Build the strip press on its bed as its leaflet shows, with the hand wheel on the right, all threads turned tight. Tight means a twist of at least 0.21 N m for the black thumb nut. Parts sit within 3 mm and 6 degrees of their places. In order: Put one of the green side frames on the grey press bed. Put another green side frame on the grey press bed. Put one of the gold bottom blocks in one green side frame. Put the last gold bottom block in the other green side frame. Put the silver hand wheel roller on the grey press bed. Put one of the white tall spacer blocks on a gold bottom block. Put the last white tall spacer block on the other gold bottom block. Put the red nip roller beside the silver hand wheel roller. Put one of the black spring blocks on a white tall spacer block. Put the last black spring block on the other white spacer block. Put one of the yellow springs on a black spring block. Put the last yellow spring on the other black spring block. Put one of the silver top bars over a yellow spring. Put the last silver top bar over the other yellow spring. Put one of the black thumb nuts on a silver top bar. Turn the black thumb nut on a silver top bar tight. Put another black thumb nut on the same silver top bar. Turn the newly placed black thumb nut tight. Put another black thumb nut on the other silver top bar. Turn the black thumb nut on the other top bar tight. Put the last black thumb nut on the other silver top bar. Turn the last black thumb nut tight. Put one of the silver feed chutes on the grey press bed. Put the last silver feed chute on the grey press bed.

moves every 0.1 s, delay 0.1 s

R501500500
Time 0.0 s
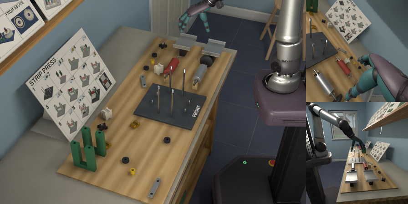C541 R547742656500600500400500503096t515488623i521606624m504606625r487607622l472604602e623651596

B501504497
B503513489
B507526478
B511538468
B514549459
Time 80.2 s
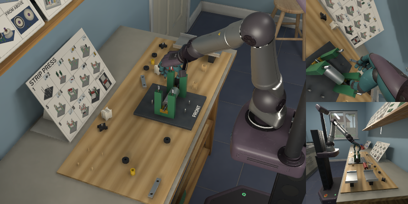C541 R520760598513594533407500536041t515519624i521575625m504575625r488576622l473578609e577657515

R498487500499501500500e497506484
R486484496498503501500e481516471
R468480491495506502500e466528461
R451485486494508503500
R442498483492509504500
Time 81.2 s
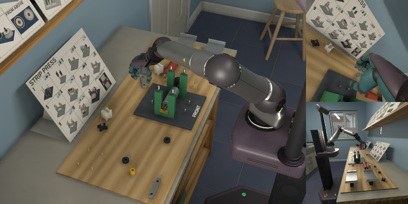C541 R487760588510598516415500553041t515519624i521575625m504575625r488576622l473578609e552679496

R442523483492509506500
R442524483493509506500
R442525483493510506500
R450531485494509506500
R460539488495507505500
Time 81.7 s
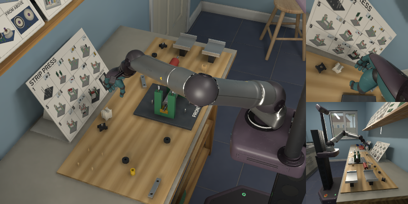C541 R459772580503600503425500566041t515519624i521575625m504575625r488576622l473578609e535700496

R475540493497504504500
R487534496
R496521499
R500510500
hold
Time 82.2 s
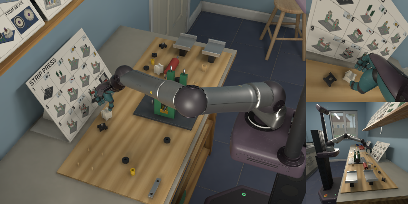C541 R451785577500600501427500568041t515519624i521575625m504575625r488576622l473578609e530709497

R502500501
hold
hold
R501505500
R501512500499500500500
R501519501e496506504
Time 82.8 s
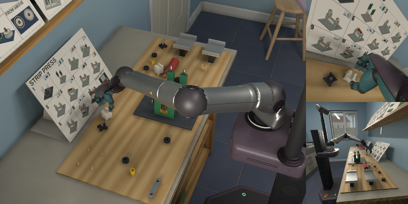C541 R452787577500600500427500568041t515519624i521575625m504575625r488576622l473578609e530710497

R501520501e496506504
R502515501e497505503
Re498504501
hold
R501500500t500502500i500498500m500498500r500498500l500499500
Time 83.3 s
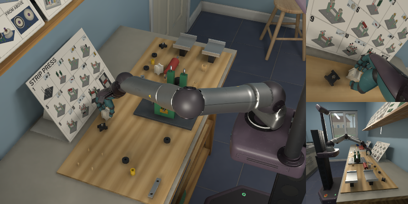C541 R452793577500600500427500568041t515519624i521575625m504575625r488576622l473578609e529711498

Rt500508500i500492500m500493500r500492500l499493500
Rt500509499i500496500m500498500r500494500l500494500
Rt500503500i500496500m500496500r500495500
Rt500502500i500496500m500496500r500495500l500495500
hold
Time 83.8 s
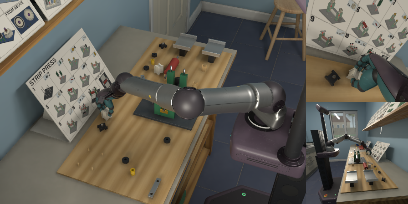C541 R452793577500600500427500568029t515526624i521569625m504570625r488569622l473572609e529712498

Rt500502500i500496500m500496500l500496500
Rt500503500
Rt500509498i500495499m500498499r500496500l500496500
Rt502521494i499490497m500495498
Rt502526491i499487496m500494498
Rt502522493i499488496
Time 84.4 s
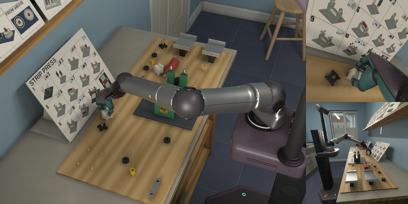C541 R452793577500600500427500568023t515528624i521565625m504566625r488562622l473565609e529712498

Rt502520494i500486496m500492498r500498500l500498500
Rt501517495i500487497
Rt501515496i500489497m500493498
Rt501513496i500491497m500495498
R501499501t501509498i500493498m500496499
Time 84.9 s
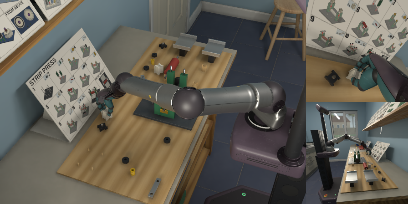C541 R452793577500600500427500568022t515529624i521565626m504566626r488560622l473562609e529712498

R501492501t500507499i500495499
R501481501500500501500m501497499
R502469500501500508500t500507498
R503461499503499517500t500506498i499496499m500498499
R505463499504499522500t500505499i499497499
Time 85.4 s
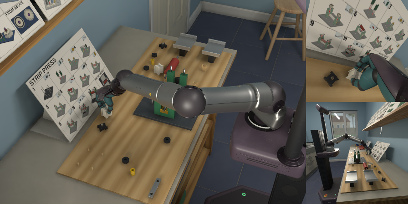C541 R451787577495600500427496568023t515527624i521565626m504566626r488560622l473562609e532705497

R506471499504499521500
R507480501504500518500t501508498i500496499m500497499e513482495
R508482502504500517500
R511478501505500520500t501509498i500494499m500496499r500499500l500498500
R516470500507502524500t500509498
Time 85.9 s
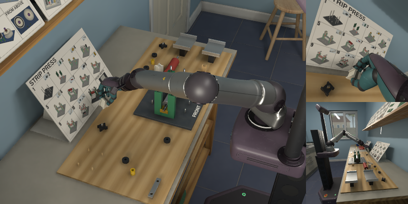C541 R453775577467594506431472567023t515527624i521565626m504565625r488560622l473562609e538700492

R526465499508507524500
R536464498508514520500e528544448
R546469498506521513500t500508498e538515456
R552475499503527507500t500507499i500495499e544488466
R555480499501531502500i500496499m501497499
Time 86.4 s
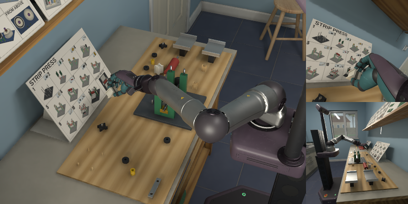C541 R463763577445581521451448570023t515527624i521565626m504565625r488559622l473560609e546714474

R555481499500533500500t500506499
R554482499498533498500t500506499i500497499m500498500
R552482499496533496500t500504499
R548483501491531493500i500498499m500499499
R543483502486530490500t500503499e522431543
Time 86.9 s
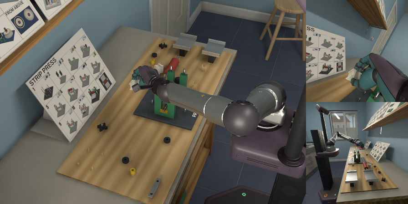C541 R486754578460581544488448585024t515526625i521565626m504565626r488559622l473560609e565697469

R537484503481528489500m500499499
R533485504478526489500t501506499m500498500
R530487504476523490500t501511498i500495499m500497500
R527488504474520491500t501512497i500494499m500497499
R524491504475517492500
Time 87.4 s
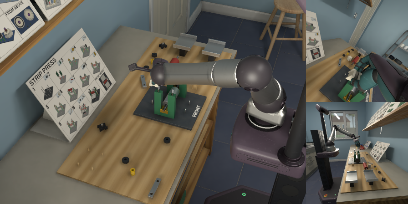C541 R504749578489595531519472594023t515527624i521565625m504565626r488559622l473560609e572672488

R522496505477514493500t501508498
R516509504484510495500t501506499i499495499
R510522503490506498500
R505528501t500506499i500496499
R503526501t500506499m500498500
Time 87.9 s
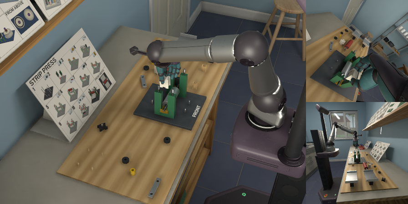C541 R512751578501600502536497593023t515527624i521565626m504565625r488559622l473560609e570664502

R501516501t500505499i500497499
hold
Rt500504499
Ri500498499
Rt500503499
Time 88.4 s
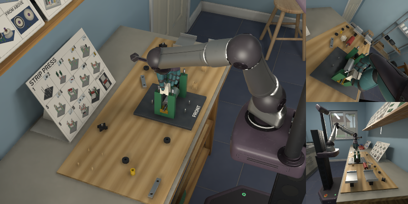C541 R512758578501600501537498593024t515526624i521565626m504565626r488559622l473560609e566666502

Rt500504499
R502499501501500501500t501507499i500497500
R502499501502499501500t501510498i500495499m500497499
R503500501503499501500t501511498
R502500501503499501500t500508498
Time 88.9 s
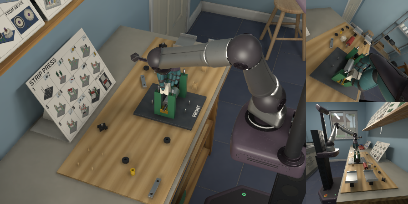C541 R513758578501600502537498593023t515527624i521565626m504565626r488559622l473560609e567666502

Rt500506499i499496499
R502500501t500505499
Rt500505499i500497499m500498499
Rt500504499
hold
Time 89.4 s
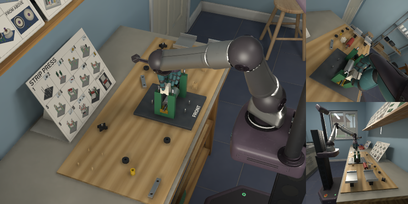C541 R513758579500600505536496593023t515527624i521565626m504565626r488559622l473560609e567667500

hold
R501501500t500507499
R500504500500499501500t501508498
R501506501i500496499
R501506501
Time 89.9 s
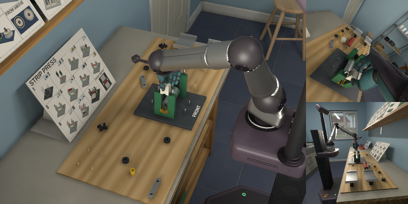C541 R513759578500600505536496593024t515527624i521565625m504565626r488559622l473560609e567667500

Rt500507499m501497499
Rt500508499i499495499
Rt500509498
Rt500508498
Rt500507498i500496499
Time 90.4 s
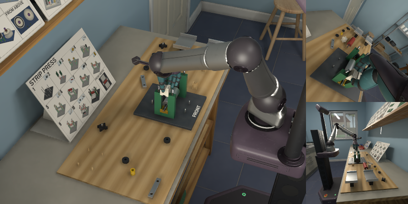C541 R513760579499600505535496594023t515527625i521565625m504565626r488559622l473560609e566667500

R501501500t500505499
R501508500i500497499
R501516501
R502522501
R502524501
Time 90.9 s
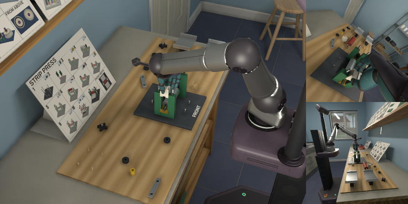C541 R512764579499600505535496594024t515527624i521565625m505565626r488559622l473560609e563669499

R502525500t501507499i500496500
R502525500r500499500
R501524500499500501500i500496499r500498499
R501522500t500506499i500497499
R501518500t500504499m500498499
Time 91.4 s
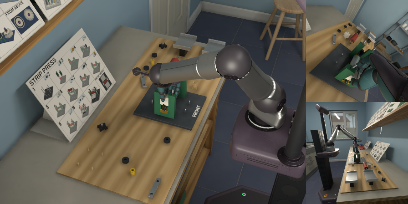C541 R513775579499600504535496594023t515527625i521565626m505565626r488559622l473560609e557674498

R501514500i500498499r500499500
Rt500503499r500499500
Rm500499500
R502500500t500506499
Rt500509498i500496499m500498499r500498499
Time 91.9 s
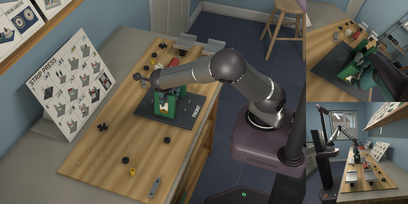C541 R513779579499600504535497594024t515526625i521565625m504565625r487560622l473560609e555676498

Rt501510498m500497499
Rt500507498
Rt500502500i500499500m500499500r500499500
Rt500498500i500501500m500501500r500501500l500501500
Rt500496500i500503500m500503500r500504500l500504500
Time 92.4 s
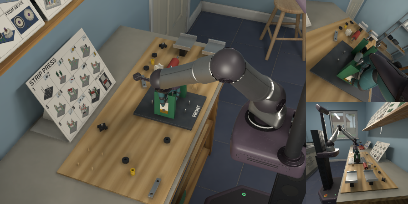C541 R513779578499600504535497594025t515526625i521566625m504566626r487560622l473560609e555675498

Rt500495500i500505500m500506500r500505500l500506500
Ri500505500r500510500l500512500
Rt500498500r500509500l500509500
Rl500507500
Rt500501500
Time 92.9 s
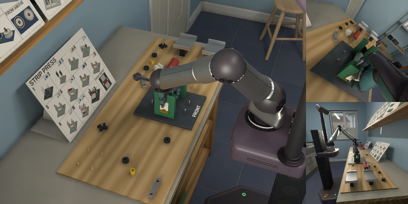C541 R513779578499600504535497594035t515522624i521571625m504572626r487571622l473573610e555675498

hold
hold
R501488501
R501476501
R501461501
R501453502t500496500i500503500m500503500r500503500l500503500
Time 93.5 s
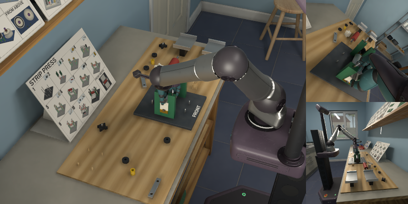C541 R513774579499600504535497594034t515522625i521572625m504572626r487572622l473574610e557674498

R500446510500496500500
R499446522500492500500t500497500
R499459541499485499500
R498477556499479499500
R497496566499475499500
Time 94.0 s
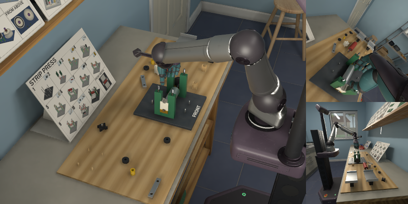C541 R512754590499600503521498598041t515519625i521574625m504575626r487575622l473577610e568663508

R496507568500473500500
R496513569500473500500
R496515568499473500500
R497515568499473500500e487501562
R497515567500474501500e490504564
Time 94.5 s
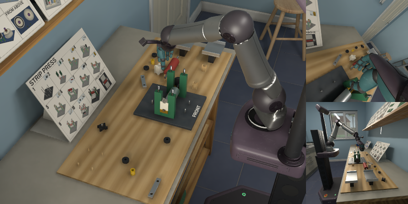C541 R510758619500600500481500598041t515519625i521574625m504575626r487575622l473577610e563660531

R497515567500474501500e494507567
R497515566500475500500e501509574
R497521564500476500500e508513579
R497529559500477501500e513518581
R498540548500481501500e513524576
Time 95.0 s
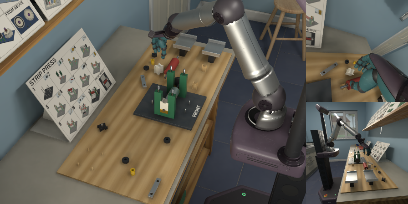C541 R508765644501600500449501586041t515519625i521575625m504575626r487575622l473577610e562663555

R499548536500486501500
R499548521500492501500
R499541509
R499526502
R500513499
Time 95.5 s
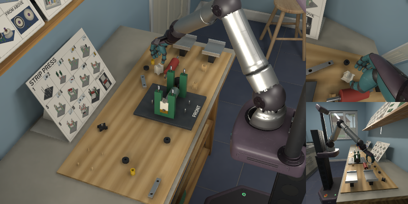C541 R507784656501600500436501577041t515519625i521575625m504575626r487575622l473577610e565674582

hold
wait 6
R500499499
hold
hold
hold
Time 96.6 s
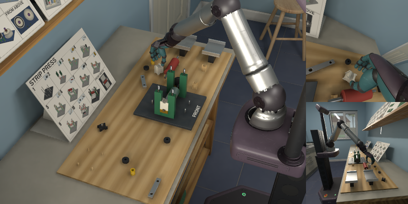C541 R507785656500600500436500577041t515519625i521575625m504575626r487575622l473577610e565675583

R501507499500499500500
R501515499501498501500
R501521499
R501520499
R501514499500500500500
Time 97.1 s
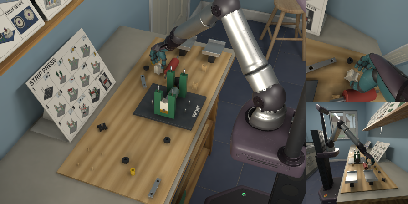C541 R507790656500600500435499576041t515519625i521575625m504575626r487575622l473577610e566677585

hold
hold
Rt500506500i500494500m500494499r500494500l500496500
Ri500490500l500490500
Rt500506500i500495500m500494500r500494500
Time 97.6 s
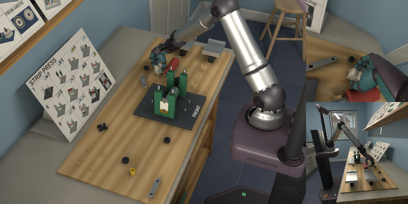C541 R507793656500600500435500576035t515522625i521571625m504572625r487572622l473575610e565679587

Rt500505500i500495500m500495500r500494500l500496500
Rt500505500m500495500l500498500
Rt500507498i499495499m500499499
Rt501514496i499492498m500498499r500496500l500496500
Rt501518494i499490497m500497498
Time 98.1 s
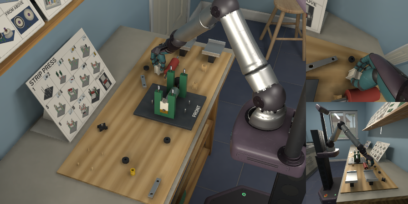C541 R507793656500600500435500576024t515527624i521566626m504567625r487565622l473567610e565679587

Rt502515496
Ri500489497m500494498r500498500l500498500
hold
Rt501513496m500495499
Ri499490497m500496499
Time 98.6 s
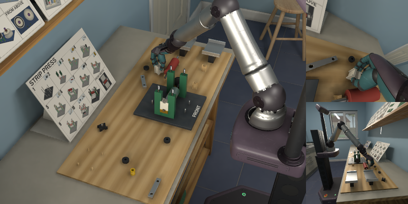C541 R507793656500600500435500576022t515529624i521565626m504566625r487561622l473563610e565679587

Rt501512497i499491498
R501497499t501511498i500492498
R501488499t501510498m500497499
R501476499
R502460497500502500500t501509498i499493498
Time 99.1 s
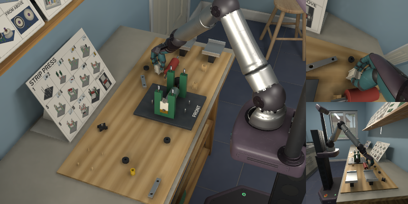C541 R507790656500600500435500576023t515528624i522565626m504566625r487561622l473563610e566677586

R503447492500505500500t501507498i499494498m500498499
R507440484500510500500
R510440476500516500500t501506499i500495499
R514446467500523500500t501508498i500494499e489474427
R516454460500528500500t501511497i500493498e490479424
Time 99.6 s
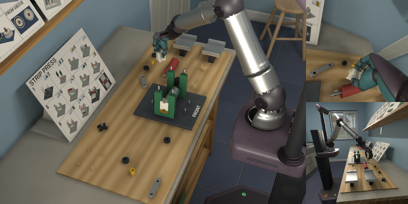C541 R510769650500600500445500584024t515527624i521565625m504566625r487561622l473563610e565667570

R519463456500531500500e494485427
R520471456501532500500t501510498m500497500r500499500l500499500e495491431
R521476456501533500500t501510498i500492498
R520478456501533499500t501511497m500496499
R520479455501533499500
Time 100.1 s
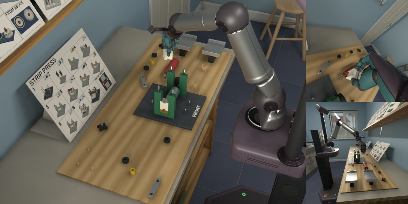C541 R517755632499600501488499599023t515528624i521565625m504566626r487560622l473562610e562661540

R520480456501532499500t501510498
R519483458501531499500t501509498i499493498m500497499
R517489462500528499500t501508498
R512504473500520499500
R507520485500511499500i500494499m500498499
